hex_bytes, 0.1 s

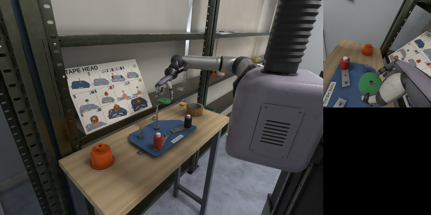R 19 300 757, 14 91 -40, -94 0 -33, 34, tips 14 7 104, 12 70 105, 5 38 53, -8 37 47. Base. Camera 1370, 1 41 91, 100 -2 0

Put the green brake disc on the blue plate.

7F684381D800800800C3C800800800800800800800800800800800800800800800
